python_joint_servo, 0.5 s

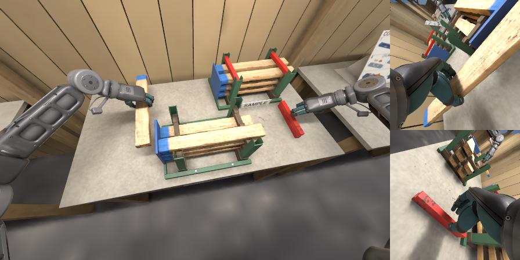R joints 87 74 -97 55 137 -78 -121, 531 -599 80, 34 -2 -94, 6 100 0, 31, tips 15 24 124, 24 70 125, 6 70 125, -10 40 66. L joints 85 42 -81 80 105 -58 -62, 656 156 150, 34 2 -94, -5 100 0, 50, tips 15 -13 124, 23 -78 125, 7 -78 125, -10 -42 57. Torso joints 318. Base. Head -10 60. Camera 226 -12 606, 49 -9 -87, -17 -98 0
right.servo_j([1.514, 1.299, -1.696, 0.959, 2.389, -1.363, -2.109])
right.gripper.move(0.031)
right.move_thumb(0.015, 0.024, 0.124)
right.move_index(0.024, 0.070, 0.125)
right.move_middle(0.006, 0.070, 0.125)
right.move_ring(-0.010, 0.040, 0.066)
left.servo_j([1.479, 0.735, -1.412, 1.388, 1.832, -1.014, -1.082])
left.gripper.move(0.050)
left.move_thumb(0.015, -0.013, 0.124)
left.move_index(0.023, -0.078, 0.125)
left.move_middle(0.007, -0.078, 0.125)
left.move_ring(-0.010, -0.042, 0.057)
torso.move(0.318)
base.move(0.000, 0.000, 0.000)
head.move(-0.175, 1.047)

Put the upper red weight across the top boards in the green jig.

right.servo_j([1.492, 1.298, -1.668, 0.957, 2.379, -1.365, -2.108])
right.move_thumb(0.015, 0.023, 0.124)
right.move_ring(-0.010, 0.041, 0.066)
left.servo_j([1.694, 0.698, -1.482, 1.529, 1.678, -1.037, -0.583])
left.gripper.move(0.035)
left.move_thumb(0.016, -0.033, 0.121)
left.move_index(0.023, -0.068, 0.123)
left.move_middle(0.006, -0.069, 0.123)
left.move_ring(-0.010, -0.043, 0.056)
torso.move(0.319)
